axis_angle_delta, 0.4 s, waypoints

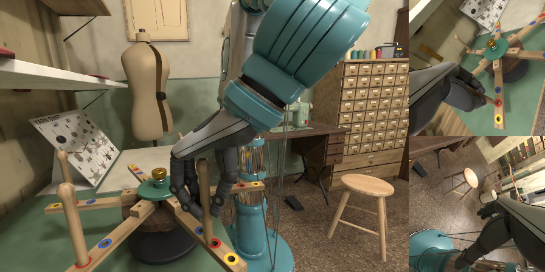R 2 -254 79, 3 28 -96, -100 -4 -4, 96, tips 15 -12 123, 21 106 124, 4 106 125. L 212 668 175, 0 0 -100, -95 31 0, 5, tips 15 -35 124, 24 -55 125, 6 -56 125. Base. Camera 204 900 329, 2 -97 -24, -100 -1 -5

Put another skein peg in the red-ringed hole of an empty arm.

right position: 0.0 0.0 0.0; thumb: 0.0 0.0 0.0
left position: -0.9 -0.6 -0.1; rotation: 0.09 -0.99 0.12 1.0; gripper: 0.0; thumb: 0.0 -1.1 -0.4; index: -0.1 0.5 -0.1; middle: 0.0 0.6 -0.3
